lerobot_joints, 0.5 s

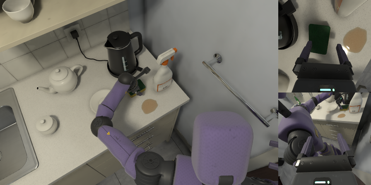R joints 27 48 54 132 -33 101 12, 161 -190 309, 15 94 -29, 94 -22 -24, 68. L joints 68 64 -63 82 -100 69 -32, 444 312 61, 37 -12 -92, -70 -69 -19, 68. Torso joints 396. Camera -55 146 925, 48 15 -87, 23 -97 -4
{"right_j1.pos": 26.9, "right_j2.pos": 48.0, "right_j3.pos": 54.0, "right_j4.pos": 131.7, "right_j5.pos": -33.1, "right_j6.pos": 101.3, "right_j7.pos": 12.1, "right_grip.pos": 100, "left_j1.pos": 67.9, "left_j2.pos": 64.1, "left_j3.pos": -62.5, "left_j4.pos": 82.4, "left_j5.pos": -100.3, "left_j6.pos": 69.2, "left_j7.pos": -32.0, "left_grip.pos": 100, "t1.pos": 395.8}

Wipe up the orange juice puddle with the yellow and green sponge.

{"right_j1.pos": 26.9, "right_j2.pos": 48.0, "right_j3.pos": 54.1, "right_j4.pos": 131.7, "right_j5.pos": -32.9, "right_j6.pos": 101.3, "right_j7.pos": 12.2, "right_grip.pos": 100, "left_j1.pos": 68.3, "left_j2.pos": 57.3, "left_j3.pos": -63.1, "left_j4.pos": 68.8, "left_j5.pos": -100.7, "left_j6.pos": 67.4, "left_j7.pos": -39.2, "left_grip.pos": 100, "t1.pos": 395.8}
